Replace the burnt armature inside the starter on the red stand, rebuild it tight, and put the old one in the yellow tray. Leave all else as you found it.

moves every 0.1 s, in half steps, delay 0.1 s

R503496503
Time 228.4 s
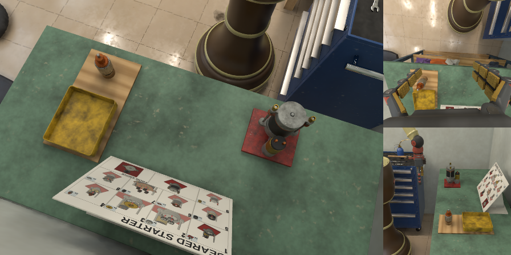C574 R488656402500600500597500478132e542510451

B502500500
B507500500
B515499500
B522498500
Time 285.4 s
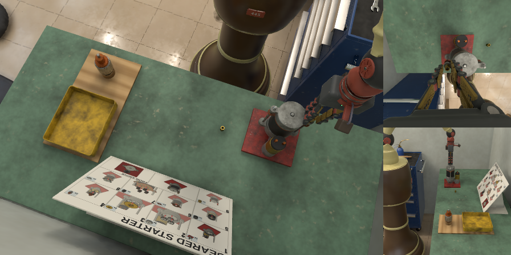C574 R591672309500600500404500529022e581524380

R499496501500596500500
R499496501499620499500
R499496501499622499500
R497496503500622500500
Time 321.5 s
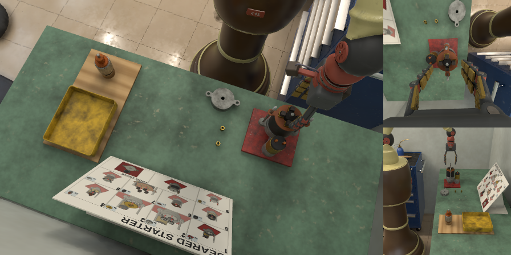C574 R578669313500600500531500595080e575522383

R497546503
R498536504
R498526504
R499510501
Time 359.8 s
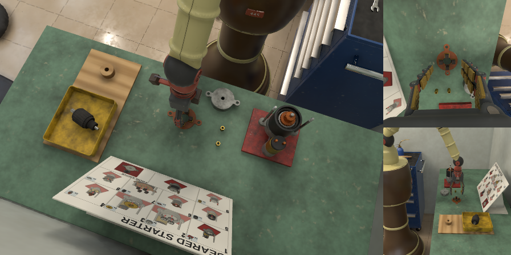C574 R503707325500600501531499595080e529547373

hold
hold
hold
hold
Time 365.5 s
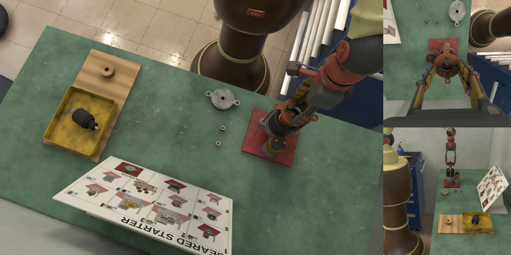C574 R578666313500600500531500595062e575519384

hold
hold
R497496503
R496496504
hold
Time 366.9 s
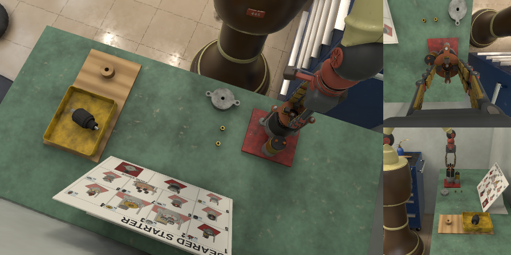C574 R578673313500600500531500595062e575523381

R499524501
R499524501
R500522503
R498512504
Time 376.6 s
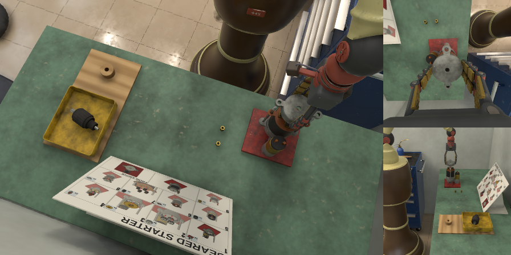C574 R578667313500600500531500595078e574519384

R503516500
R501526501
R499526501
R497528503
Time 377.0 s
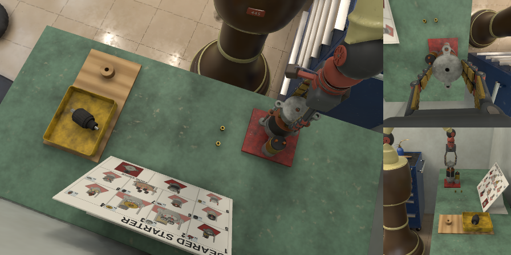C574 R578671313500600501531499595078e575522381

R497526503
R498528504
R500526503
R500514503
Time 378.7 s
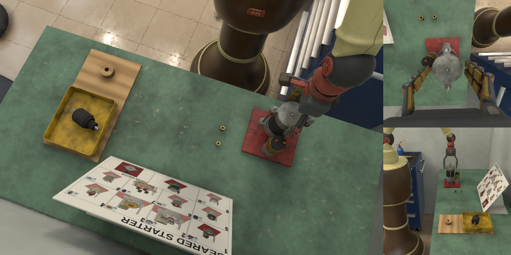C574 R578679313500600500531500595098e575525378

R493424501500498500460
R480434502500492500460
R452458492500480500500
R423482483501466501500
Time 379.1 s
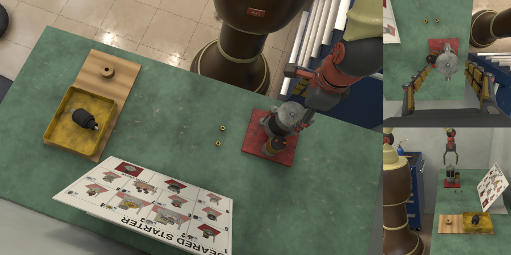C574 R576665312500600499527500596097e572518384

R399496478501456501460
R388496474500452500460
R386496478500450500460
R389498478499448501460
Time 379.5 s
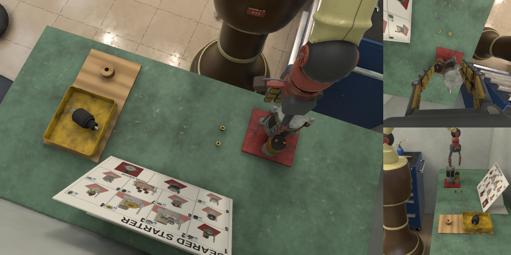C574 R555665307501600501495499600065e562521381

R396516480499444501465
R405538481499440501500
R427570485500436503500
R454594490498438504500
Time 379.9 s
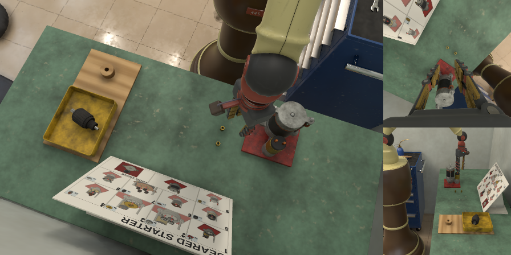C574 R535670302501600501456500590034e551529375

R479608497497442503500
R496610501499448501500
R501606504499460501500
R503600503499472501500
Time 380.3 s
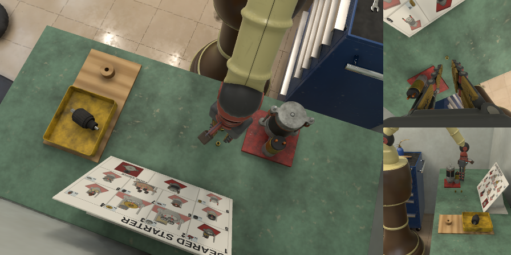C574 R530692301500600501424499565026e547544366

R503584503497486500500
R503564503
R503534503
R501510504499500501500
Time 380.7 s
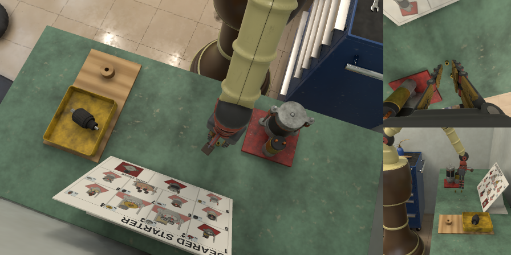C574 R530708301501600501419500558026e546553361

hold
R500496503
R501500501
R500520500
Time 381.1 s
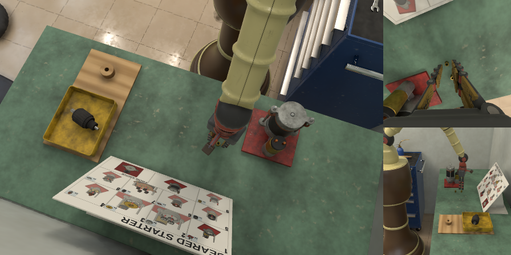C574 R531709302500600500419500558026e546554361

R500538503
R500544503
R499532501
R500516503
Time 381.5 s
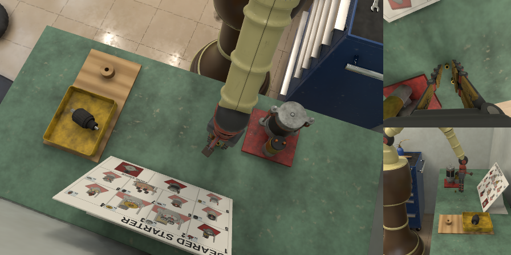C574 R531717301500600501419500558026e546560358

hold
hold
R500496503500500500474
hold
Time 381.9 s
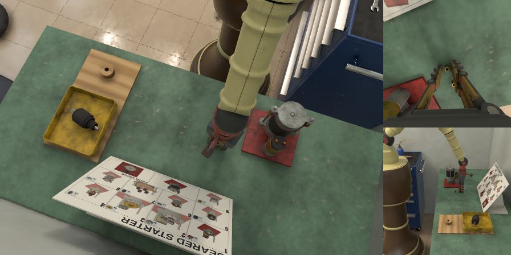C574 R531718302500600500419500558026e546561358

hold
hold
hold
hold
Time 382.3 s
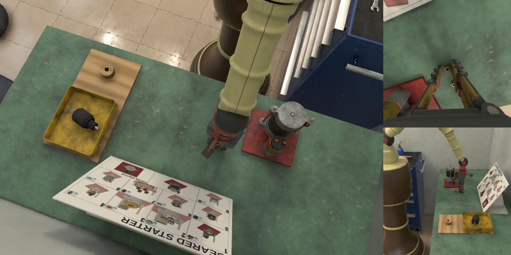C574 R531719301500600501419500558021e546561358

hold
hold
hold
hold
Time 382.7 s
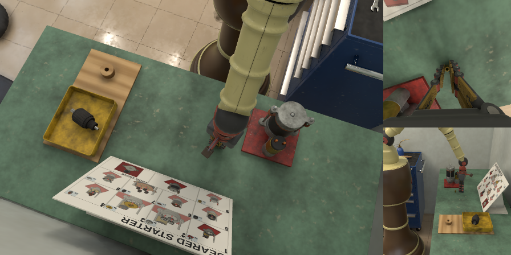C574 R531719301500600501419500558012e546561358

hold
hold
R500472503
R500444503
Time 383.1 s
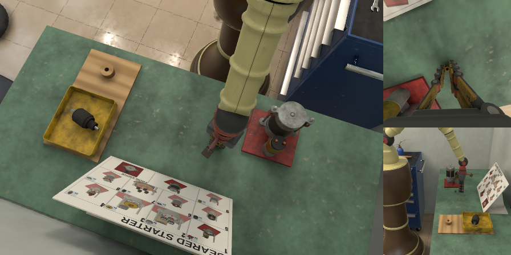C574 R531718301500600501419500558011e546560358

R499412501
R498394504
R500384503
R500382503
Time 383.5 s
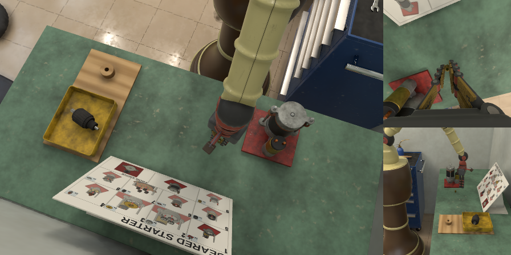C574 R531703302500600500419500558011e547549363

R504382502
R510382502
R529390506
R549400507500498500500
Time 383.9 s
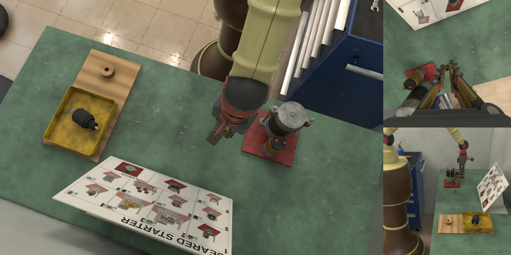C574 R532677302500600500419500558011e552529375

R576424513
R597450515501498499500
R610478517501496499500
R613496515
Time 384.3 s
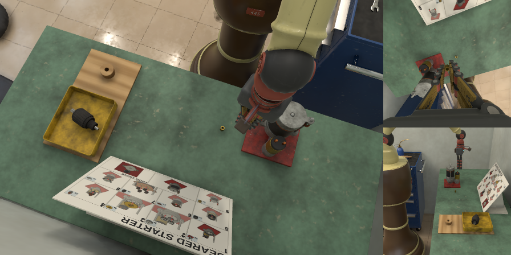C574 R549663304499600500418500557011e562521381

R613506515
R611508516500498497500
R610508517500496497500
R607508517
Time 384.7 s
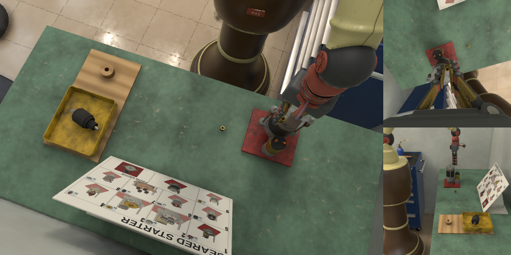C574 R573665306499600500417499555011e573521381

R591506515500498497500
R567502512
R534500507
R510498505
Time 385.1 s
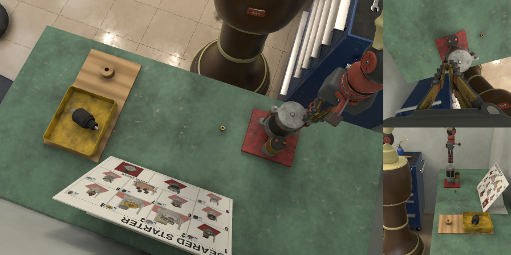C574 R590667309499600500416500554011e581521382

hold
hold
R499496501
hold
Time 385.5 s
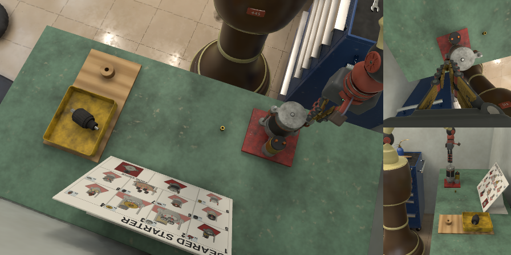C574 R590667309500600500416500554011e580521382

R500502503
R500512503
R497518503
R497520503
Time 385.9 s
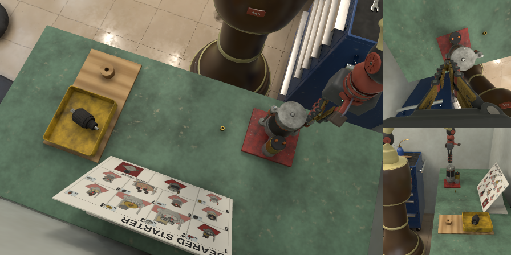C574 R591669308500600500416500554011e581522380

R500516503
R501506504
R500504503
hold
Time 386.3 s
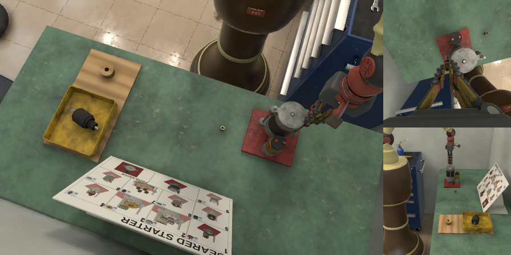C574 R590671308500600500416500554011e581524379

hold
R500504503500548500500
R500504503500596500500
R500504503500620500500
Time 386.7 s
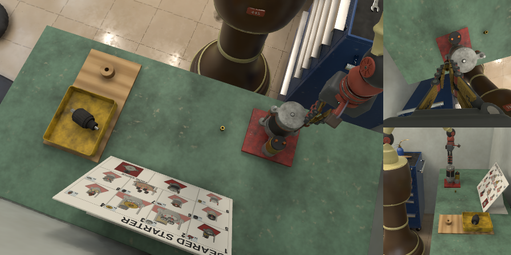C574 R590671308500600500430500571011e581524379

R500504503500622500500
R500504503499622499500
R500502503499624499500
R498502504500624497500
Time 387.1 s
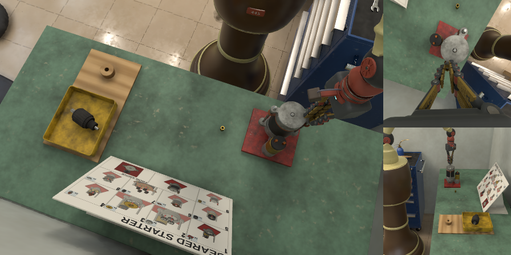C574 R590671308499600500508500600010e581524379

R498502504500622497500
R498502504499622499500
R500502503499624499500
R500502503499624499500
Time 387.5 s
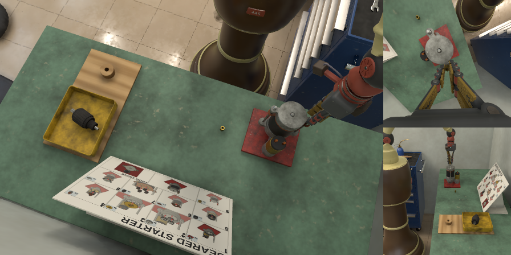C574 R590671308499600500581500558010e581524379

R500502503499624499500
R501502504499622499500
R501500504499622499500
R501500504499624499500
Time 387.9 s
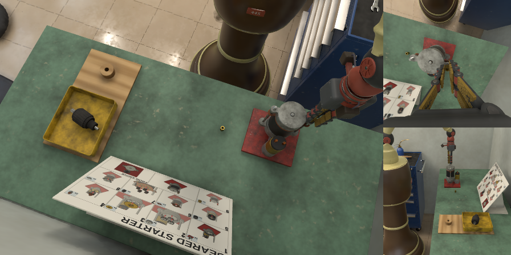C574 R590671309499600500597501475010e581524379

R501500504499624499500
R501500504499622499500
R500500503499622499500
R500500503499624499500
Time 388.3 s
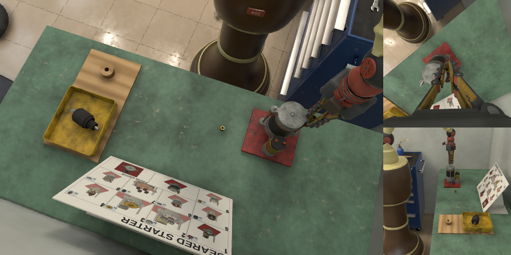C574 R590671309499600501543501410010e581524379

R500500503499624499500
R500500503499624499500
R500498503499622499500
R500498503499622499500
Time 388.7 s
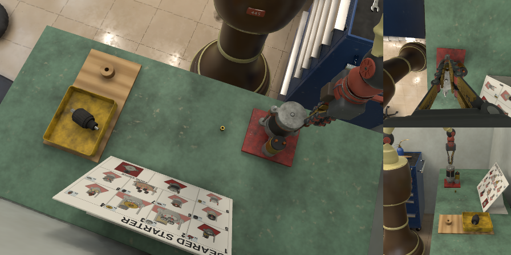C574 R590671309500600501458501409010e581524379

R500498503497616500514
R500498503497576500511
R500498503500530500500
R500498503500506500500
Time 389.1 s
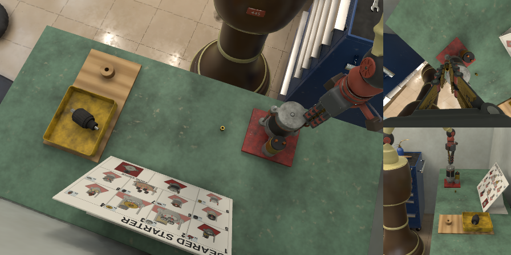C574 R590671309500600500412500453011e581524379

hold
hold
hold
hold
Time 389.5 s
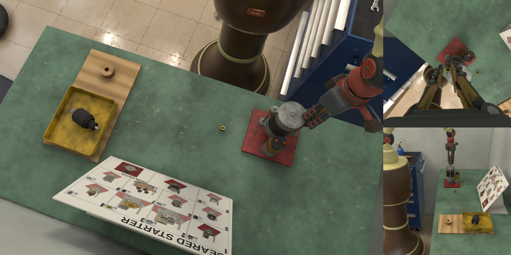C574 R591671309500600500411500454022e581524379

hold
hold
R500496503500452500500
R498496504500402500500
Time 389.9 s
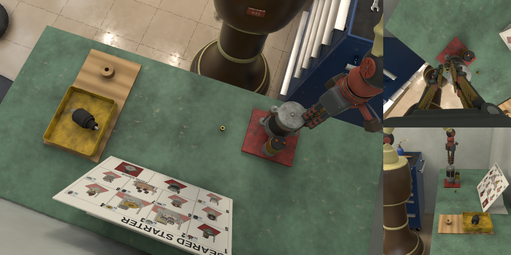C574 R591671309500600500417500444022e581524379

R498496504500380500500
R497496503500380500500
R497496503500378500500
R497496503500378500500
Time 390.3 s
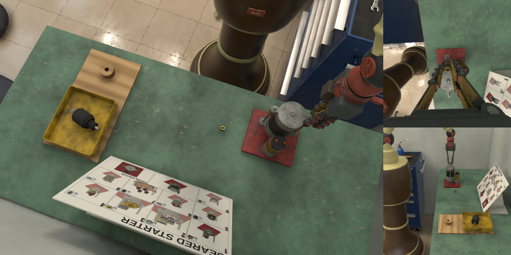C574 R591671309500600500478500402022e581524380

R497496503500378500500
R497496503500378500500
R497498503500378500500
R499498501500378500500
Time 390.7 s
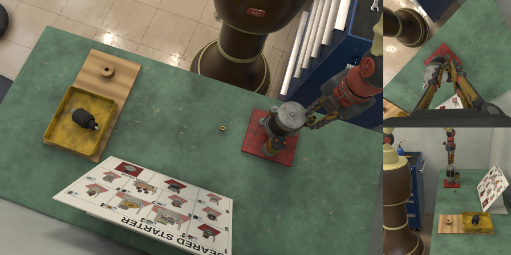C574 R590671309500600500569500428022e581524380

R500496503500378500500
R499496501500378500500
R497496503499378501500
R497496503499380501500
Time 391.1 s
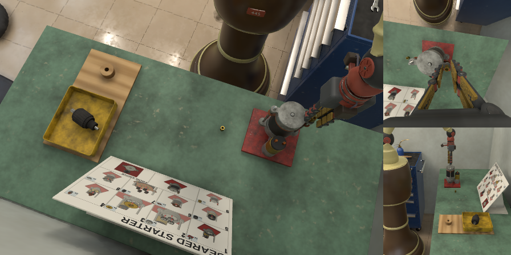C574 R590671309500600500600500507022e581524380

R500496503500380500500
R500496503500378500500
R499498501500378500500
R499496501499378501500
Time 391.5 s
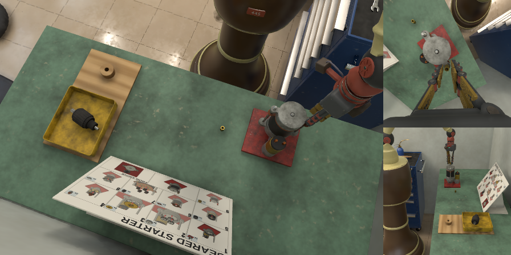C574 R590671308500600500559500581022e581524380

R500496503499378501500
R500496503500378500500
R498496504500378500500
R497496503500378500500
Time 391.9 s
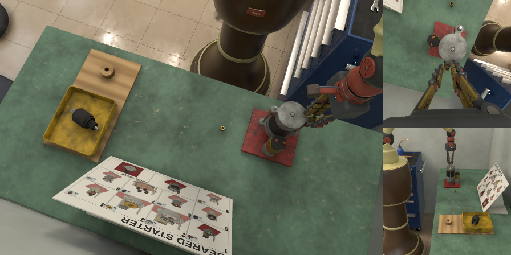C574 R591671309500600500476500597022e581524379

R499496501499378501500
R500498503499386501478
R500496503500428500500
R498496504500472500500
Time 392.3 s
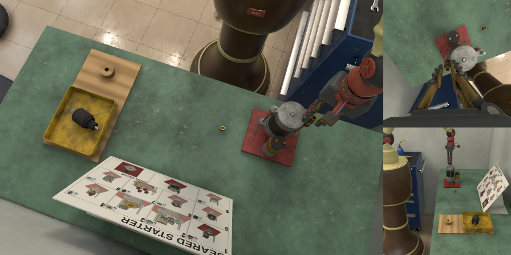C574 R591671308500600500417500555021e581524380

hold
hold
hold
hold
